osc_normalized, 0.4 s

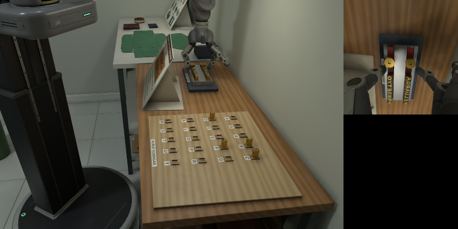R 400 535 886, 0 0 -100, 85 53 0, 77, tips 0 -50 176, 30 124 157, 0 51 178, -30 125 157. Base. Camera 842 -622 1372, -38 76 -53, 89 45 0

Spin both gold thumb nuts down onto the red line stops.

[-0.202, 0.160, 0.001, 0.000, 0.000, 0.000, 0.00, 0.000, 0.006, 0.000, 0.000, 0.000, 0.000, 0.000, 0.008, 0.000, 0.000, 0.000, 0.000, -0.001, 0.000, 0.000]
